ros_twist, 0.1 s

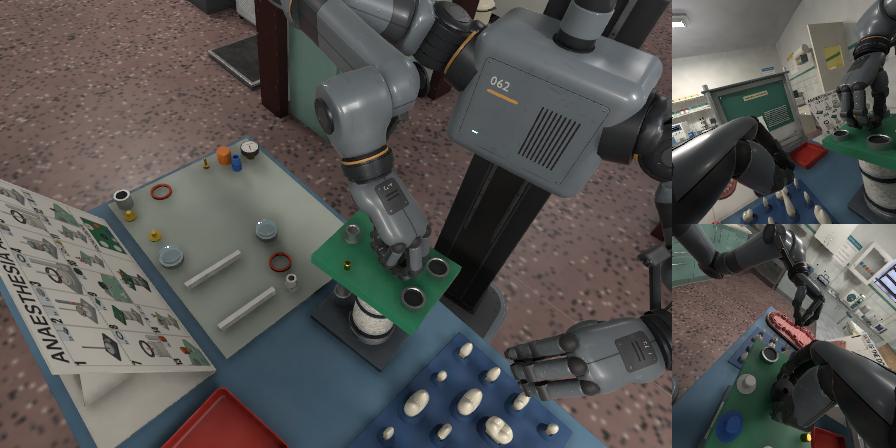R 502 -30 231, -1 -1 -100, 22 97 -1, 29, tips 16 25 123, 26 71 124, 6 71 124, -13 40 62. L 529 178 235, 23 -53 -82, -84 32 -44, 0, tips 16 -38 123, 24 -49 124, 6 -50 124, -13 -51 121. Base. Camera 849 100 723, -53 -35 -77, -62 78 7

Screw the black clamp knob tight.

right_twist: {linear: {x: 0.000, y: 0.000, z: 0.000}, angular: {x: 0.00, y: 0.04, z: -1.66}}
right_gripper: {position: 0.014}
right_thumb: {thumb_x: 0.000, thumb_y: 0.000, thumb_z: 0.000}
right_index: {index_x: 0.000, index_y: 0.000, index_z: 0.000}
right_middle: {middle_x: 0.000, middle_y: 0.000, middle_z: 0.000}
right_ring: {ring_x: 0.000, ring_y: 0.000, ring_z: -0.011}
left_twist: {linear: {x: 0.000, y: 0.000, z: 0.000}, angular: {x: 0.00, y: 0.00, z: 0.00}}
left_gripper: {position: 0.000}
left_thumb: {thumb_x: 0.000, thumb_y: 0.000, thumb_z: 0.000}
left_index: {index_x: 0.000, index_y: 0.000, index_z: 0.000}
left_middle: {middle_x: 0.000, middle_y: 0.000, middle_z: 0.000}
left_ring: {ring_x: 0.000, ring_y: 0.000, ring_z: 0.000}
cmd_vel: {linear: {x: 0.000, y: 0.000}, angular: {z: 0.00}}
